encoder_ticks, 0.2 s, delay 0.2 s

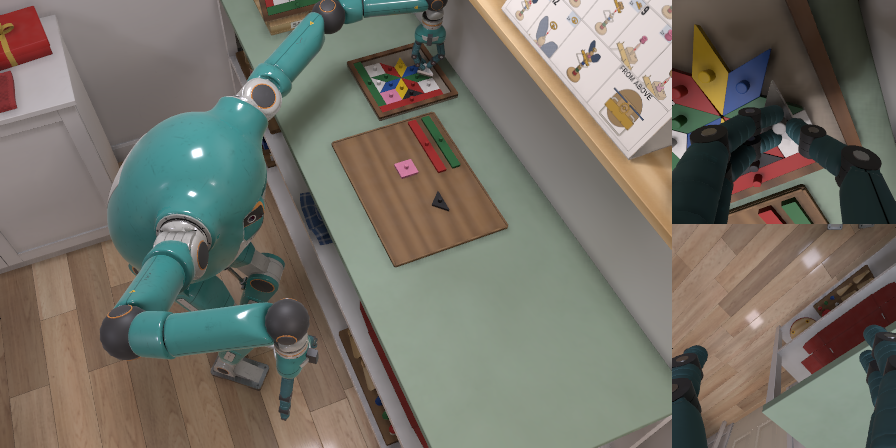R joints 37 124 8 92 -56 103 106, 407 -452 247, 0 0 -100, 0 100 0, 126, tips 0 -75 146, 12 74 147, -12 74 147. L joints 86 100 -62 56 -77 92 -14, 461 664 70, 0 -1 -100, 99 11 0, 1, tips 0 10 146, 12 -8 147, -12 -9 147. Torso joints 374. Base. Camera 620 -884 1443, -16 54 -82, 96 26 -1
2466,3462,2134,3090,1407,3225,3252,126,0,-75,146,12,74,147,-12,74,147,3028,3188,1348,2686,1171,3098,1891,1,0,10,146,12,-8,147,-12,-9,147,374,0,0,2048

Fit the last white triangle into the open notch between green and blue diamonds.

2469,3464,2135,3088,1407,3228,3252,126,0,-75,146,12,74,147,-12,74,147,3071,3171,1276,2608,1182,3085,1827,0,0,9,145,12,-7,146,-12,-8,147,372,0,0,2048
